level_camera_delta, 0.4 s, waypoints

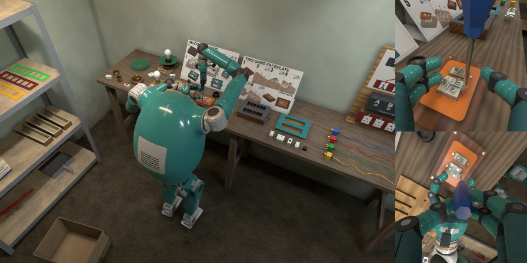R 29 1130 1511, 0 100 1, 13 1 -99, 12, tips 0 -15 145, 12 17 146, -12 12 146. L 24 1257 1521, 94 33 -11, -12 1 -99, 50, tips 0 34 145, 12 -33 147, -12 -33 147. Base. Camera 2171, 0 73 68, 100 0 0

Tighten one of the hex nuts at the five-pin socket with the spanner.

R501501502499602501488t500517492i500483493m500489495 L500499500500500500501t500501500i500500500m500500500 B500500500
